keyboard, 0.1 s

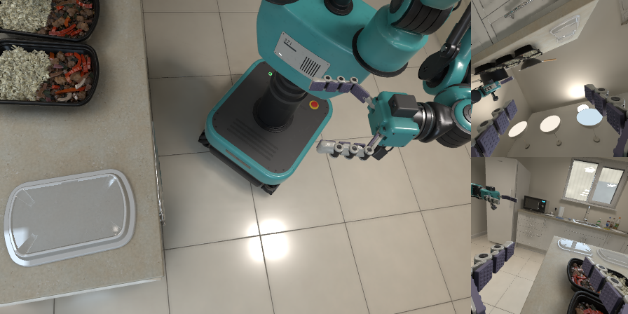R -144 499 545, 32 7 -94, -95 1 -32, 116. L 210 454 259, -100 7 3, -4 -15 -99, 116. Camera 800, 16 92 35, 99 -17 0

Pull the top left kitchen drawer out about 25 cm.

L> d1 f9 w1
